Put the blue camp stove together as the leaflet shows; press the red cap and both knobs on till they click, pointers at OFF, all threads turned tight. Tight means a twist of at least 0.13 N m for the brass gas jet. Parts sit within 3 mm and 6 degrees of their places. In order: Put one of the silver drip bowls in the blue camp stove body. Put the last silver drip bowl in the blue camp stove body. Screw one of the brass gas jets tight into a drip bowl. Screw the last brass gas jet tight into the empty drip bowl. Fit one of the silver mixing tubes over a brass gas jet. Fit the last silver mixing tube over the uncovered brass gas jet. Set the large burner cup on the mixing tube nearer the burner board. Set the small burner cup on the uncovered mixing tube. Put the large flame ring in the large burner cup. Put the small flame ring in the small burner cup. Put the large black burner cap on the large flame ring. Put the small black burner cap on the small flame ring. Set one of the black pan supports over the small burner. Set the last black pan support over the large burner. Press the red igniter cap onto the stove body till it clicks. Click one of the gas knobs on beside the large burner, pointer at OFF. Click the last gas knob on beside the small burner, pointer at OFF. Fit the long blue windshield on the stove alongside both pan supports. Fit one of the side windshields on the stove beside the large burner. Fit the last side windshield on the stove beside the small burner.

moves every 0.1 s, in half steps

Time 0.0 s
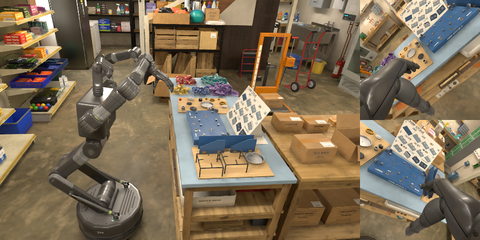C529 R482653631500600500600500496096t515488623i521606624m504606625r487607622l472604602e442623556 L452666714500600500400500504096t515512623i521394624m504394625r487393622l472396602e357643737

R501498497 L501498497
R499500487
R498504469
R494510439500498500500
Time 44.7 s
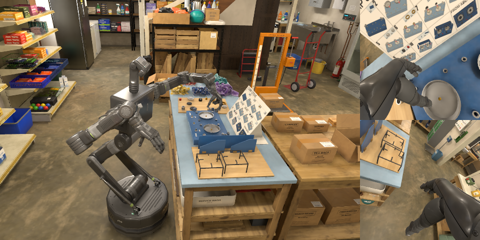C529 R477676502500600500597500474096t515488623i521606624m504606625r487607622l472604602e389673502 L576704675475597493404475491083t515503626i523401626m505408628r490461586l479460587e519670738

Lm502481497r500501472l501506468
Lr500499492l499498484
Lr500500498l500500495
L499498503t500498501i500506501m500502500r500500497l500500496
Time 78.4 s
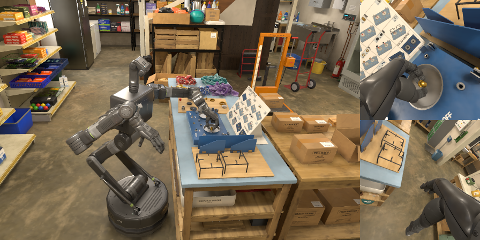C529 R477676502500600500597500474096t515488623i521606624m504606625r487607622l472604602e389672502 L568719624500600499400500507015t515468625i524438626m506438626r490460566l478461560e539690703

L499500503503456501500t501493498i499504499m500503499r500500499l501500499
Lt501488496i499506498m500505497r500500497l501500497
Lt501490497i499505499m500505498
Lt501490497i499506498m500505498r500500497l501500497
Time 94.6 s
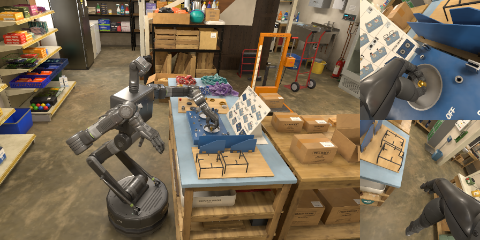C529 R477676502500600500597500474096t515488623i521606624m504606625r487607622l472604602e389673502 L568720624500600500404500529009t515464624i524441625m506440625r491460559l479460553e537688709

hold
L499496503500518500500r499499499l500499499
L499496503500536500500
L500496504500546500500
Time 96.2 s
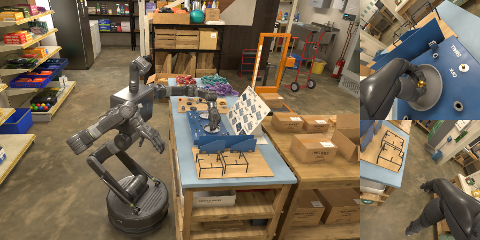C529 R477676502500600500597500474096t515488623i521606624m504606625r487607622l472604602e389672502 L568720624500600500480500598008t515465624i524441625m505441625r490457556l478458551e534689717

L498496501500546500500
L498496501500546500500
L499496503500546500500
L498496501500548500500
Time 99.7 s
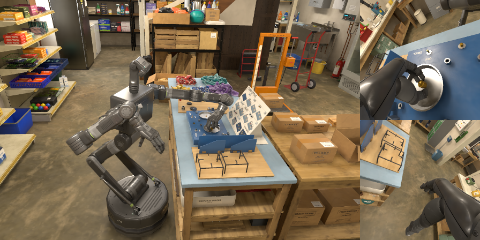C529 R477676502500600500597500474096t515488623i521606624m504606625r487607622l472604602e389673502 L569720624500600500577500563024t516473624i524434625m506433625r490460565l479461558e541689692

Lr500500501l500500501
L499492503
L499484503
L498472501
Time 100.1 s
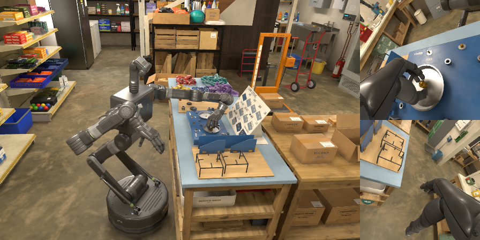C529 R477676502500600500597500474096t515488623i521606624m504606625r487607622l472604602e389673502 L569718624500600500577500563024t515473624i524434625m506433625r490460566l478461559e541688692

L498466504t500502500i500498500m500498500
L493462520500494500500
L490462541500482500500
L482472576500468500500
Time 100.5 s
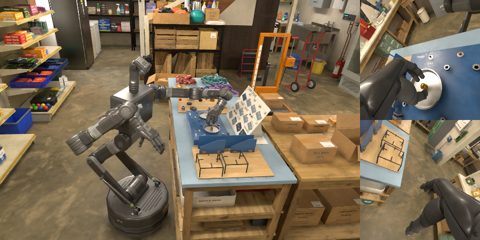C529 R477676502500600500597500474096t515488623i521606624m504606625r487607622l472604602e389673502 L567711628500600500572500569028t515474624i524432625m506432625r490460566l478461559e541686696

L477486605500456500500
L474498625500446500500e442504652
L475502629500438500500e421494657
L478504630498430501500
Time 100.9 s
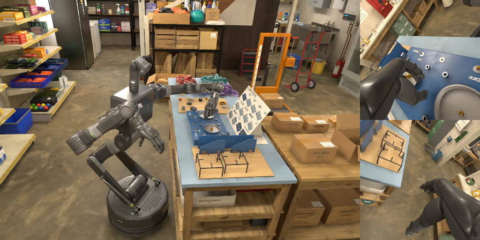C529 R477676502500600500597500474096t515488623i521606624m504606625r487607622l472604602e389673502 L563711652501600500541500591028t515475624i524432625m506431625r490460566l478461559e530687724

L479504629498424501500
L484504629500420500500
L487504627500418500500
L493504625500418500500
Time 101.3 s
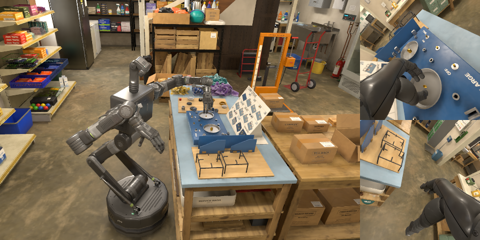C529 R476676502500600500597500474096t515488623i521606624m504606625r487607622l472604602e389673502 L560712677501600500487500599028t515475624i524432625m506431625r490460566l478461559e506681749

L496504621500418500500
L498504618501418502500
L501504618501416502500e388454535
L504504619500416500500
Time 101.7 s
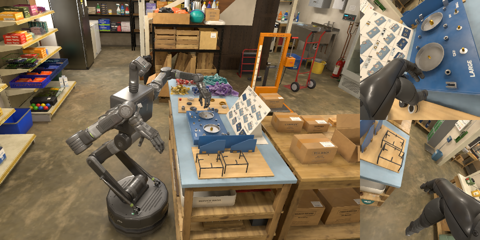C529 R476676503500600500597500474096t515488623i521606624m504606625r487607622l472604602e389673502 L559713701500600500436500577028t515475624i524432625m506431625r490460566l478461559e482670760

L507504617500418500500
L511504619500416500500
L514504617500418500500
L517504622500416500500
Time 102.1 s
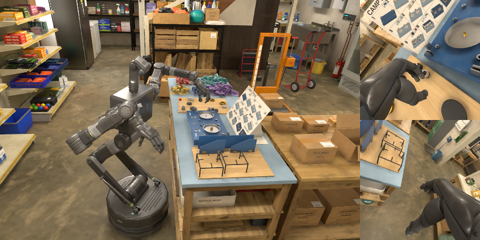C529 R476676503500600500597500474096t515488623i521606624m504606625r487607622l472604602e389672502 L561714725500600499405500530028t515475624i524432625m506431625r490460566l478461559e467662761

L519506626503416501500e478474494
L525504627503420501500
L529504627500424500500
L532504628500430500500
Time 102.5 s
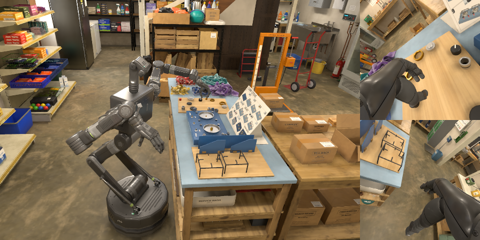C529 R476676503500600500597500474096t515488623i521606624m504606625r487607622l472604602e389673502 L566715750500600499403500477028t515475624i524432625m506431625r490460566l478461559e465658760

L535506624502436499500
L535510612503446501500
L531516598501456502500
L522524568501472502500
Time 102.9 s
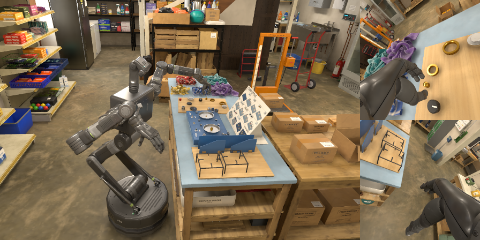C529 R476676503500600500597500474096t515488623i521606624m504606625r487607622l472604602e389673502 L571717772500600499417499445028t515475624i524432625m506431625r490460566l478461559e472659760

L515528537502484499500
L507520512
hold
hold
L501498497501500502500
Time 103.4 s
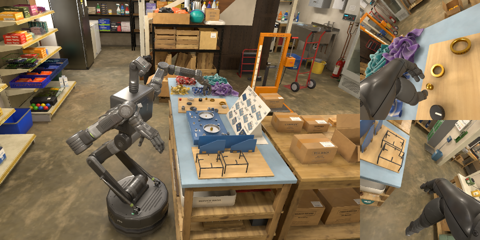C529 R476676503500600500597500474096t515488623i521606624m504606625r487607622l472604602e389673502 L573721775501600500419500441028t515475624i524432625m506431625r490460566l478461559e474660760

hold
hold
L502512496
L503526493
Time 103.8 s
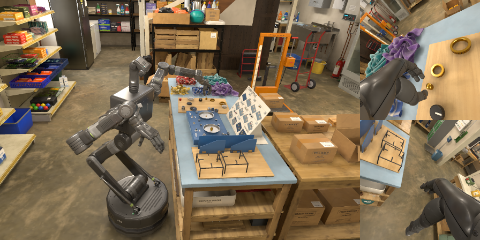C529 R476676503500600500597500474096t515488623i521606624m504606625r487607622l472604602e389673502 L573721775500600500419500441028t515475624i524432625m506431625r490460566l478461559e475661760

L503538493
L502540496t500497500i500503500m500502500
L501534497t500495500i500505500m500507500
L501524497t500495500i500505500m500509500
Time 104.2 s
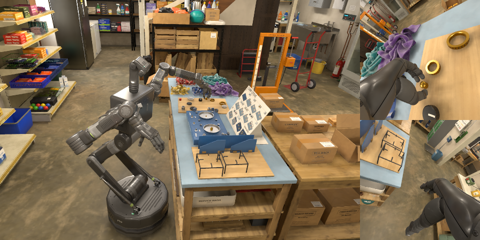C529 R476676503500600500597500474096t515488623i521606624m504606625r487607622l472604602e389673502 L573729775500600500419500441023t515472624i524434625m506434625r490460566l478461559e476662760

Lt500496500i500505500m500504500
Lt500496500i500505500m500504500
L500498500
Li500501500m500501500
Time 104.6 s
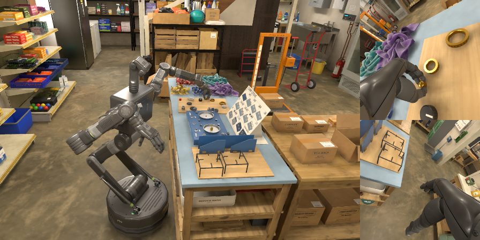C529 R476676503500600500597500474096t515488623i521606624m504606625r487607622l472604602e389673502 L573730775500600500419500441013t515468624i524440626m506440625r490460566l478461559e477662760

Lt501493498i499503499m500503499r500500499l500499499
Lt501486495i499506497m500505497r500500497l501500497
Lt501484495i499508497m500507497l501499497
Lt501485495i499509497m500508497r500500497
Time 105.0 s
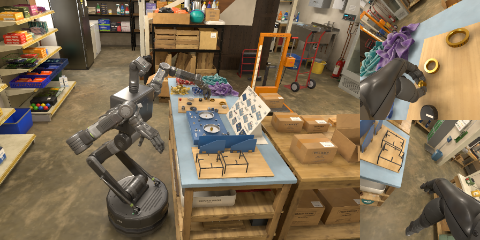C529 R476676503500600500597500474096t515488623i521606624m504606625r487607622l472604602e389673502 L573731775500600500419500441009t516465624i524440625m506441624r490460563l479461557e477662760

L501498497r500500497l501499498
L503498493l500500498
Lr500500497l500500498
hold
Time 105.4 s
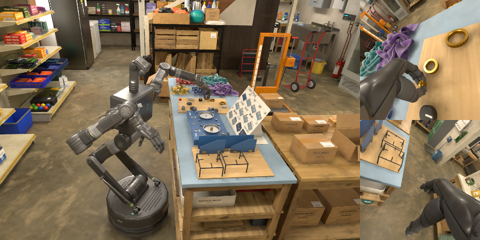C529 R476676503500600500597500474096t515488623i521606624m504606625r487607622l472604602e389673502 L573731774500600500419500441009t516465624i524441625m507441625r490460560l479460554e477662760

Lt501488496i498507498m499507497r500499497l500499498
Lm499506497l500499498
Lr500499498
L501494497t500489497i499507498r500499498l500499499
